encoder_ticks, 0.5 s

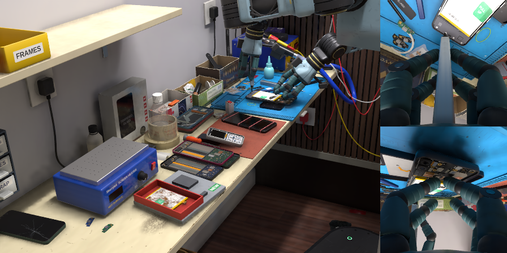R joints 18 44 -70 123 4 -49 -49, 379 -23 41, 54 47 -70, -66 75 0, 3, tips 17 -11 129, 19 7 127, -19 17 131, -19 -16 131. L joints 75 7 -96 72 -113 82 -155, 511 4 85, 16 12 -98, -72 70 -3, 7, tips 19 13 131, 19 -10 131, -19 -3 129, -19 7 131. Torso joints 691. Base. Camera -528 1255 645, 66 -62 -42, -70 -71 -5
2255,2545,1256,3444,2089,1490,1488,3,17,-11,129,19,7,127,-19,17,131,-19,-16,131,2906,2125,957,2871,759,2979,289,7,19,13,131,19,-10,131,-19,-3,129,-19,7,131,691,0,0,2048

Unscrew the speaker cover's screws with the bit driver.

2255,2541,1254,3427,2091,1501,1487,18,18,-17,131,19,17,131,-19,16,131,-19,-16,131,2898,2120,950,2857,756,2964,267,0,18,-3,124,18,14,118,-19,15,118,-19,-15,118,690,0,0,2048
